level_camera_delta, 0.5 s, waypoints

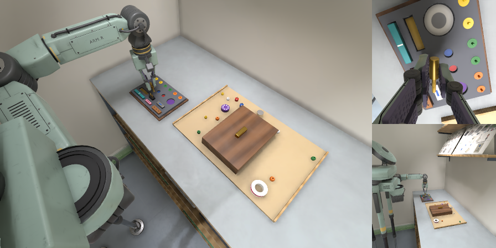R -162 504 569, 0 100 0, 91 0 40, 12. Base. Camera 587, -3 81 58, 100 3 0

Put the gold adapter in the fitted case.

R459512525500470500488
